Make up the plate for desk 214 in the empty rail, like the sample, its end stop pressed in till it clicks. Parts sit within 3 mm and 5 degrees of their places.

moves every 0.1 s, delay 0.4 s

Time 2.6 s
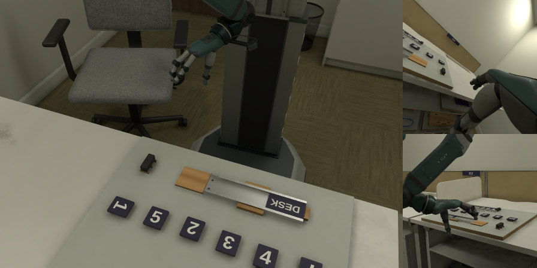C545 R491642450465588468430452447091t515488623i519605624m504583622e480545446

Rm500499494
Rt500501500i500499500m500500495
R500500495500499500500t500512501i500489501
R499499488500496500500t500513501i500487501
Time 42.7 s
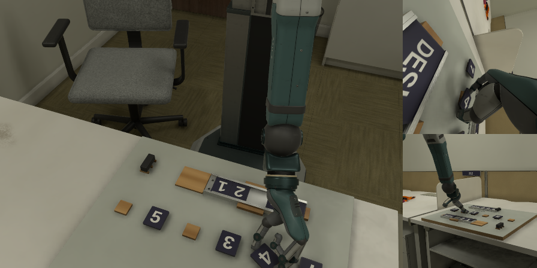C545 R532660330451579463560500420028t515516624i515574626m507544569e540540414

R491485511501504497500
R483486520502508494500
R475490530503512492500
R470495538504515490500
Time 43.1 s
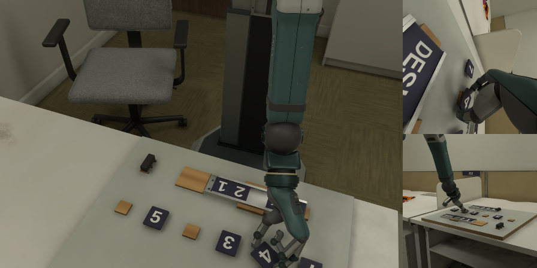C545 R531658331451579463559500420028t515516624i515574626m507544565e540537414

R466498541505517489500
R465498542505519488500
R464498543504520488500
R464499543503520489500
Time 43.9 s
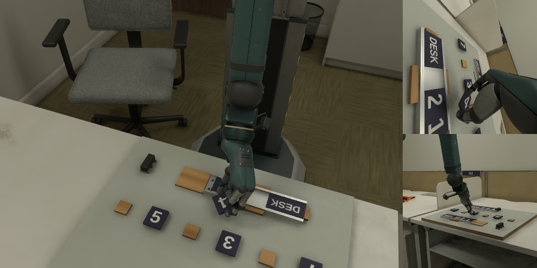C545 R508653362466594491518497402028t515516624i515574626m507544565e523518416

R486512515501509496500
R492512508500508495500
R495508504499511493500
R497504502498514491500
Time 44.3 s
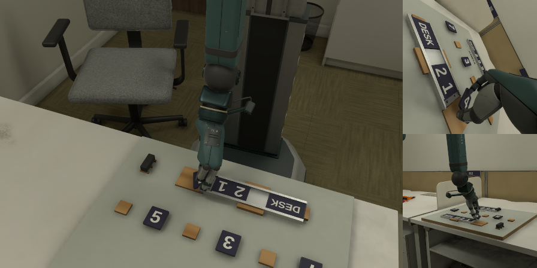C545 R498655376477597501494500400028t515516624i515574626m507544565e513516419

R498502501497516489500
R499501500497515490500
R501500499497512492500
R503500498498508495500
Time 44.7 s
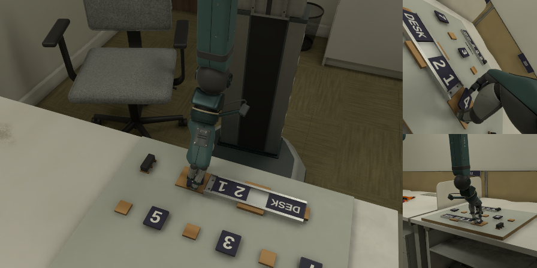C545 R496659379488599503478500403028t515516624i515574626m507544565e511519420

R504500498499503497500
hold
hold
hold
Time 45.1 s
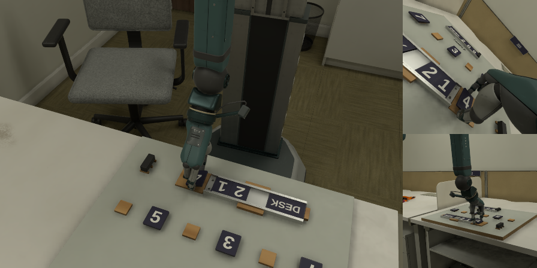C545 R497659378500600500460500408028t514516624i515574626m507544565e510520420

R500500500500501500500t501504500i500496500
Rt499500500i500499500
R501500500500500500500t500498500i500502500
Rt500496500i500504500
Rt500490500i500512500m500500502
R499499500499501500500t500487500i500516499m500499505
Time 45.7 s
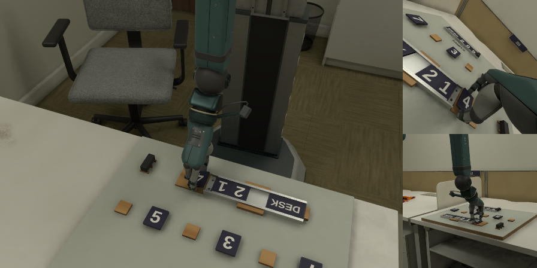C545 R497659378501600500460500409028t515516624i515574626m507544565e510520420

R497498500497501501500t501492500i500511499m500500506
R495496501494501503500m500500506
R491492503489501505500
R487489503485502508500m500500503
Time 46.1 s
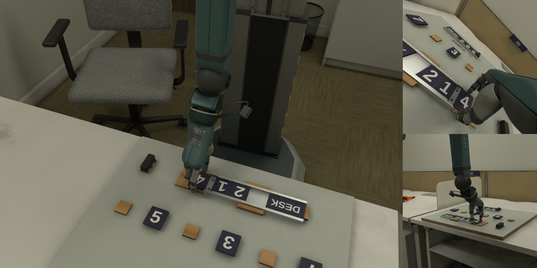C545 R497659378501600499460500408040t514509625i515583626m507544566e511520420

R486489503482503509500i500499500
R486490502481503509500
R487492500481502509500
R489495497482502510500
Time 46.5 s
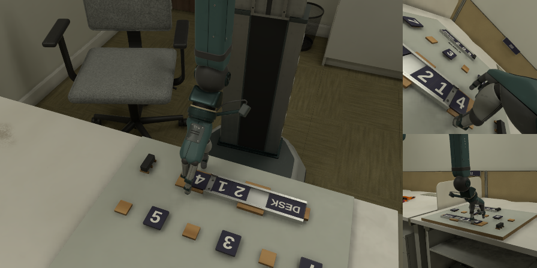C545 R494657378496599487458487410049t515503625i515591625m507544573e508521420

R491499495484501509500
R493502495488501507500
R495504496493500504500
R498504497497500502500
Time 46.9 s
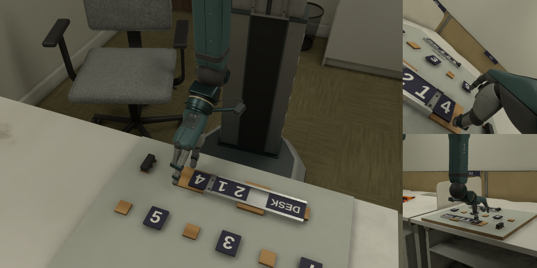C545 R488652377482591462459458419049t515503625i515590625m507544574e506529422

hold
R500501500
hold
hold
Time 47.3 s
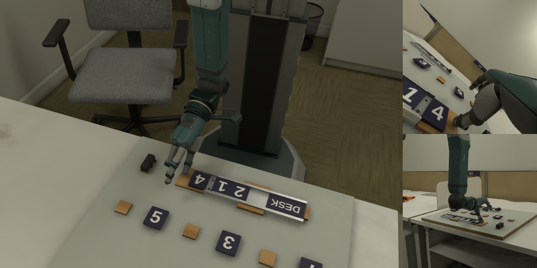C545 R485653374475582449463443427049t515503625i515590625m507544574e505537423

R504501499
R508501497500498500500
R513501495500497500500
R515501494499497500500
R517500493499496500500
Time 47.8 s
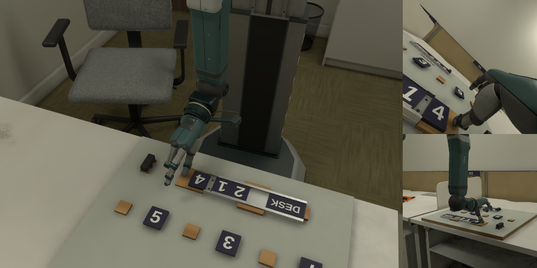C545 R486653374475582449463443427048t515504625i515590625m507544574e506538423

R518500493500496500500
R518500492500496500500
R518500493500496499500t502498499
R517500493500496499500
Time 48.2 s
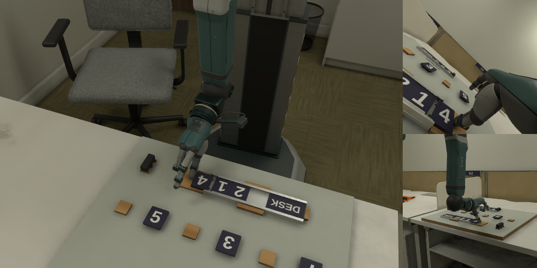C545 R492653372477582447466443425047t514505625i515590625m507544574e509538421

R515500494500496500500
R511500496t500499500
R508500497t499500501
R504500498500499500500
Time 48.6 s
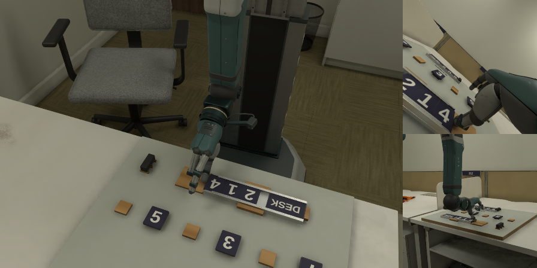C545 R500653369481582446471443423049t516503624i515590625m507544574e514538419

hold
hold
Rt501500500
hold
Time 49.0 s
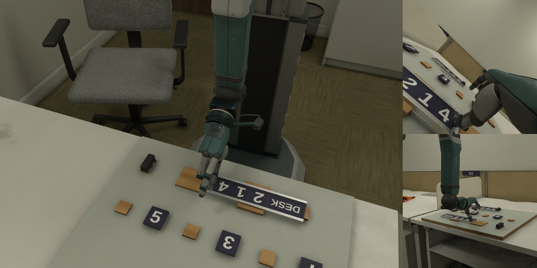C545 R503653368482582446473443422049t514503624i515590625m507544574e516538418

R498497501
R497494502500501500500t502500500
R493492504502501500500t501500500
R488491506505502501500
R482491508508502501500
R477493511511503501500
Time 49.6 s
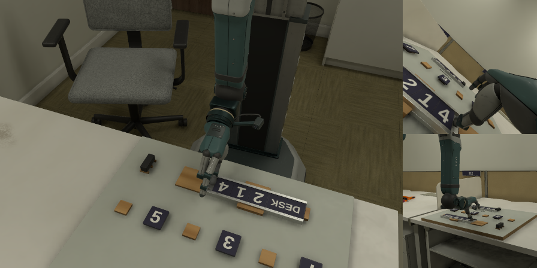C545 R503652368482582446473443422049t515503625i515590625m507544574e516536418

R472497515515503501500
R468501517517503501500
R466503518517503500500
R466504519518503499500
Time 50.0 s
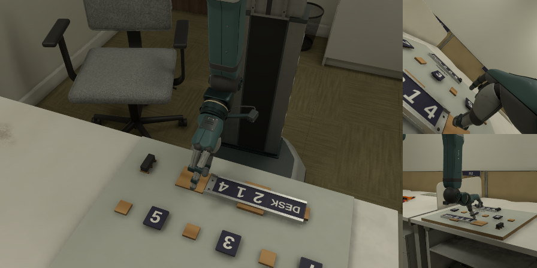C545 R495649372479587456471452418048t516503625i515590625m507544574e511528419

R465504519518502499500
R466504519517502498500
R470504518515502497500
R474503515512501498500
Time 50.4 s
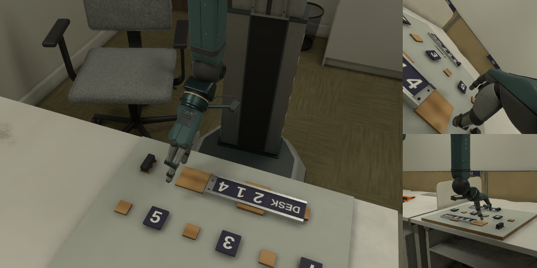C545 R482650380477595480467474409048t516503625i515590625m507544574e503519423

R481502511509501498500
R487501507505501499500
R493500504503500500500
R498500501501500500500
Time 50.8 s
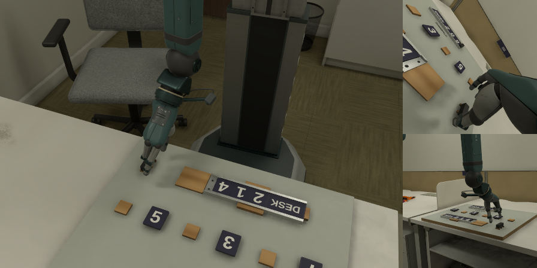C545 R469652388480598502465495407048t516503625i515590625m507544574e496515428

hold
R500500500
R500501500t500504500i500494500
R500506500
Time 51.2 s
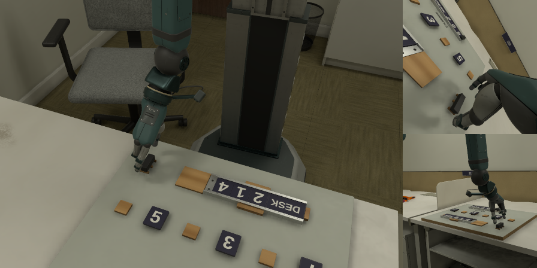C545 R466652390481598507464500407048t516503625i515590625m507544574e494514430

R500511500
R500513500t500504500
R500512500t500502500i500496500
R500506500t500502500i500499500
Rt500502500i500497500
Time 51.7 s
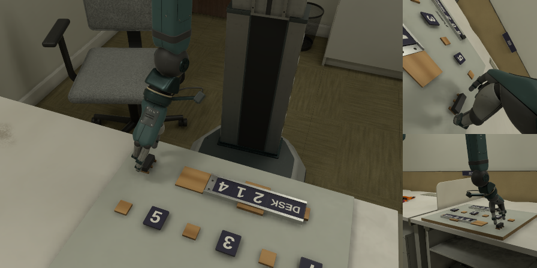C545 R466656390481598507464500407042t516507625i515584625m507544574e494516429

R500500500t500501500i500502500
hold
Rt500505500i500494500
Rt500511500i500488500
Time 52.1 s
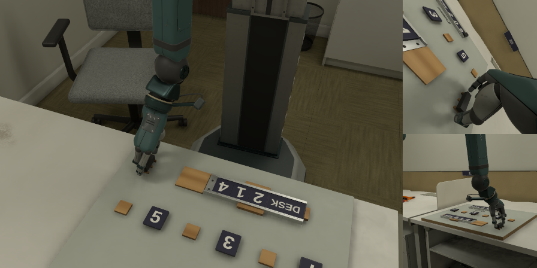C545 R466658390481598507464500407038t515510625i515583625m507544574e493519429

Rt500511500i500488500
Rt500510500i500495500
Rt500500499
Rt500503499i501493499m500500498
Rt500508498i501489498m500500497
Rm500500497
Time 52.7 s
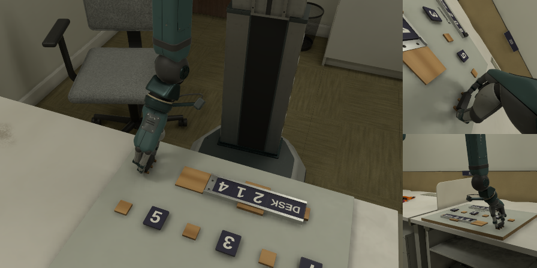C545 R466658390481598507464500407027t515517625i515575626m507544574e493519429

Rt501512498i501489498m500500497
Rm500500497
Rm500500497
Rm500500497
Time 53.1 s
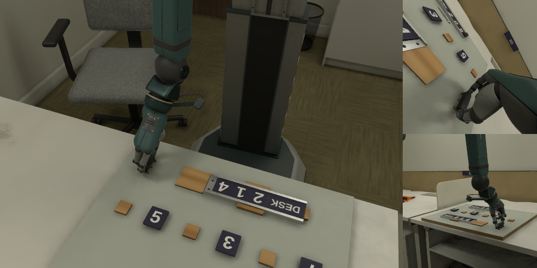C545 R466658390481598507464500407026t515517624i515573625m507544571e493519429

hold
R500499500m500500497
R500496500
R502492500m500500497
R508489498500500499500
R515489494499500497500
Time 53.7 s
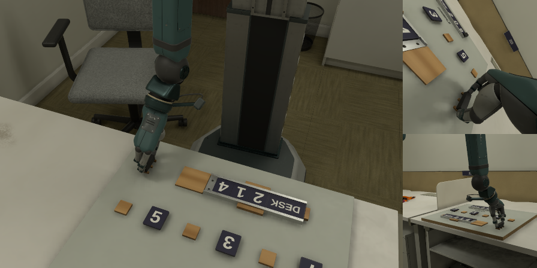C545 R466658390481598507464500407026t515517624i515573625m507544567e493519429

R526492489498501495500m500501499
R536497486497501494500
R543499483497501493500
R545501483497501492500
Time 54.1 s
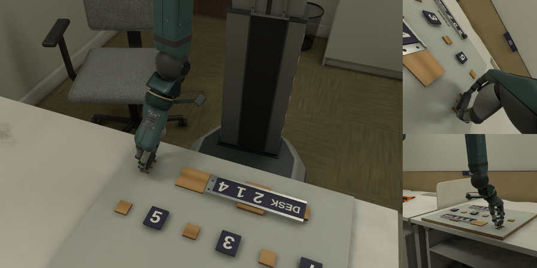C545 R468654389482598507464500407026t515517624i515573625m507544563e495515428

R544502483497501492500
R541504484497500493500
R534505487498499495500
R526505490499499497500
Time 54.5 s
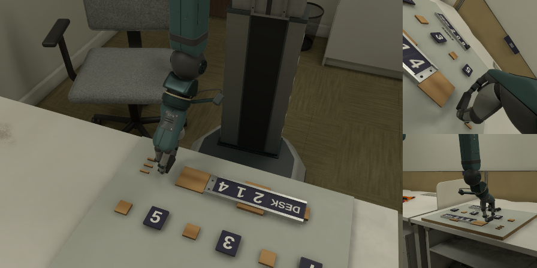C545 R484653383492600503463500407027t515517624i515573625m507545563e504514423

R516504493500499498500
R509504496500499499500
hold
hold
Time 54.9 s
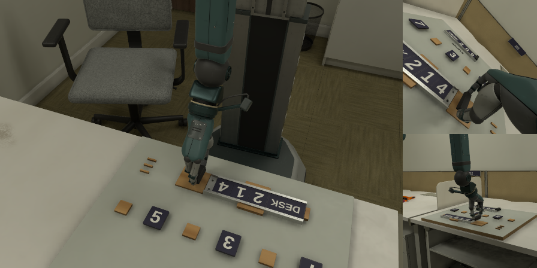C545 R501655377501600500463500407027t515517624i515573625m507545563e513516419

hold
R501502500500499500500
R501504499
R501504499
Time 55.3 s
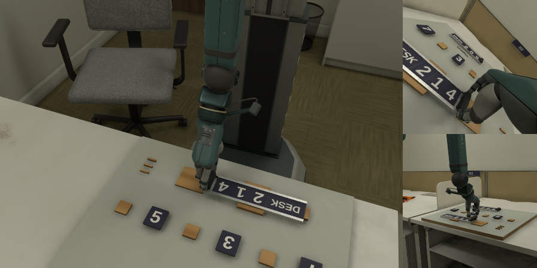C545 R503656376501600500464500407027t515517624i515573625m507545563e514517418

R500503499
R500502500
R501501500
R502502500
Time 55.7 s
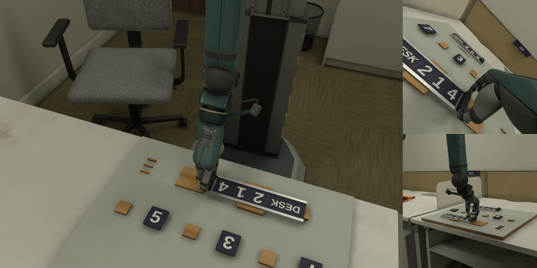C545 R504657376501600500465500406027t515517624i515573625m507545563e515518418

R503502500
hold
hold
R501502500
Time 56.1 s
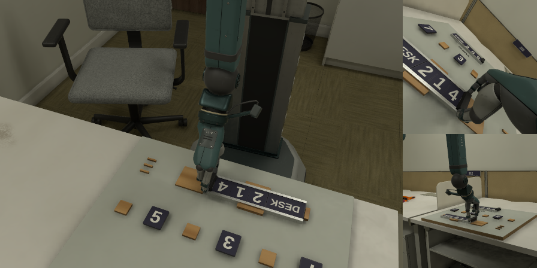C545 R504658375501600500465500406027t516517624i515573625m507545563e515518418

hold
Rt500508499i501492498
R501501500t500503500i500497500
R500501500500501500500t500499500i500501500
R500501500500500500500t500497500i500503500
Rt500495500i500505500
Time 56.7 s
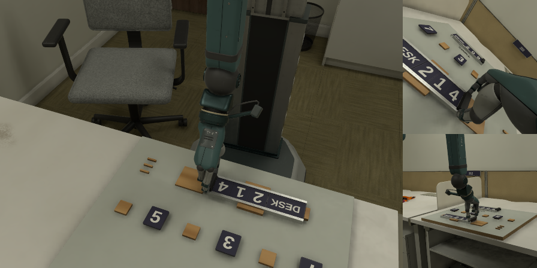C545 R504658375501600499465500406027t515517624i515573625m507545563e515518418

Rt501492500i501510500m500499505
R500499500t501494500m500498507
R500495500t500499500i500504500m500498507
R501491501t500501500m500500506
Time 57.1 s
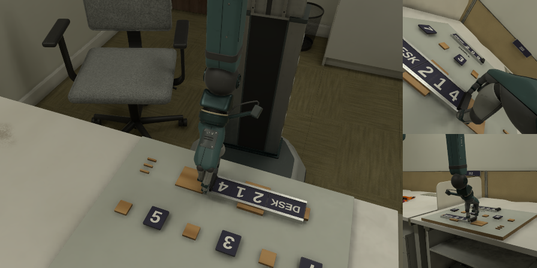C545 R504658375501600499465500406031t515515624i514576625m507545563e515518418

R502489504i500499500m500501504
R503490509m500501503
R505494515500499501500
R506498519
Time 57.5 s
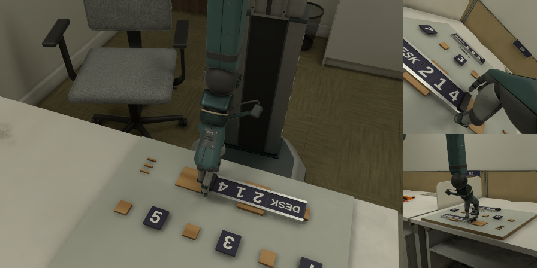C545 R504657375501600499465500406039t515509624i515584625m507543570e515517418

R506501517501499501500
R504501513
hold
R500500502
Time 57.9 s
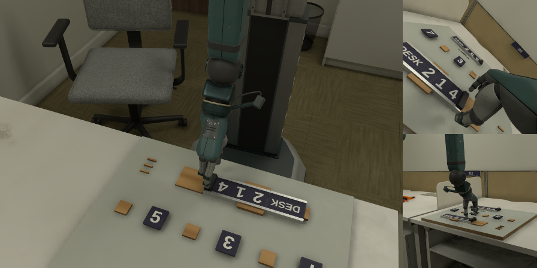C545 R506653380501600499466499406038t515510624i515583625m507544574e515513418

R500500500
hold
hold
R500502500
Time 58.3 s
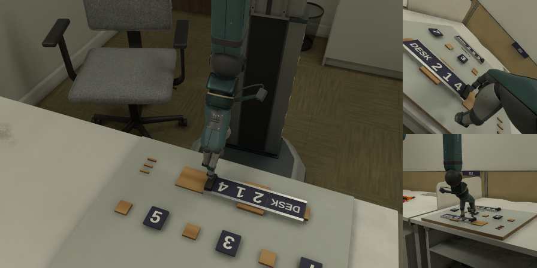C545 R507653384500600500466500406038t515510624i515583625m507544574e515513418

R500504500
R500506500
R500507500
R500508500
R500510501
R500512501i500501501
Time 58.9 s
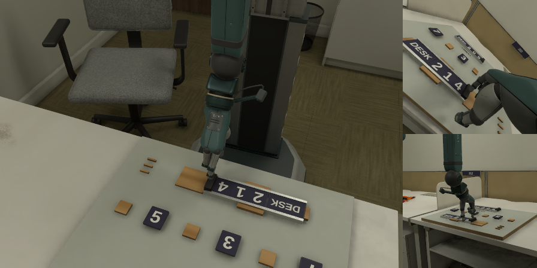C545 R507655384500600500466500406038t515510624i515583625m507544574e515514418

R500512501i500502501
R500512502
Ri501504501
R500512502i501505501
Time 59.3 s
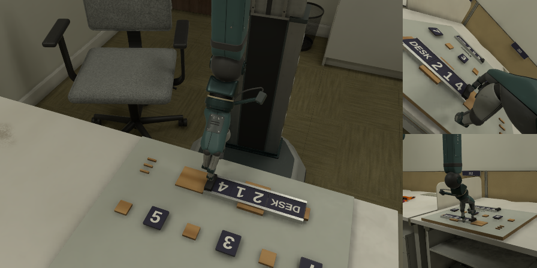C545 R507656384500600498466498406038t515510624i515581625m507544574e515516418

Ri501506501
Rt500496500i501511501
R500507502t500493500i501515500
R500501502504500499500i501517500
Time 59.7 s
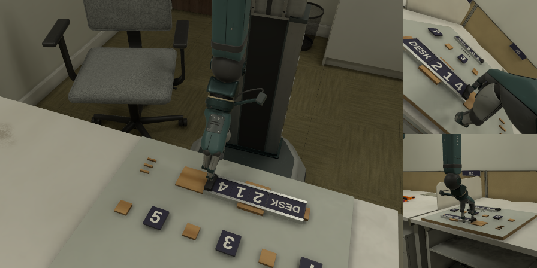C545 R507656384499600496466496406037t515510624i515580625m507544574e515516418

R500491500502500500500i501516499
R500479500498500501500i501509499
R500472502492500503500i500496500
R501472503487500505500i499492501
R501473503484500506500
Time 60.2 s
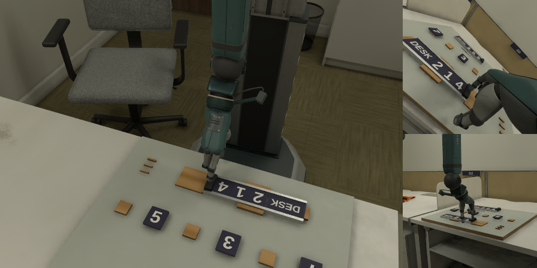C545 R507655384499600498466498406050t515504624i516595625m507544574e515514418

R501473503483500506500
R501473504483500506500
R501474504483500506500
R501475503483500506500
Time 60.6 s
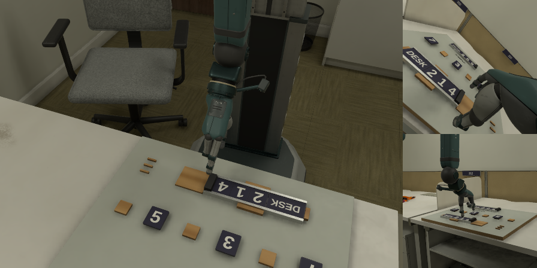C545 R507644385494599484467483407050t515503624i515592625m507544574e515509419

R501477502484500506500
R501482502487500505500
R501489502491500503500
R501495501
